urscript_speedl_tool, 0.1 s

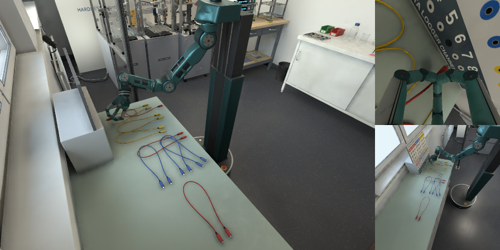R -429 743 929, -57 75 -35, -77 -33 55, 1, tips 0 -9 137, 5 3 134, -9 5 137. Base. Camera 792, 1 64 76, 100 -2 0

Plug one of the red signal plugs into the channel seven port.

speedl(in_tool([0.021, 0.009, 0.014, 0.00, 0.00, 0.00]), a=5)
rq_move(255)
set_thumb([0.000, 0.000, 0.000])
set_index([0.000, 0.000, 0.000])
set_middle([0.000, 0.000, 0.000])
set_base([0.000, 0.000, 0.00])
